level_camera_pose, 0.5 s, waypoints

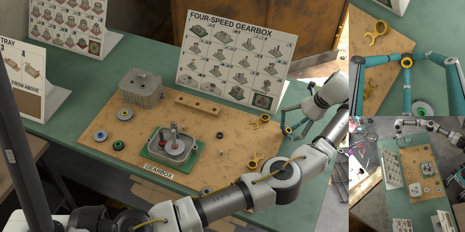R 324 1126 851, -33 93 17, 81 38 -45, 28, tips 0 -20 198, 17 10 199, -18 11 199. Base. Camera 1157, -5 77 64, 100 7 0
R581781463467593517581538455028t500500500i500500500m500500500 B500500500

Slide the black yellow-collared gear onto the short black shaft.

R555768460474596514578529445013t500518494i476486490m524485490
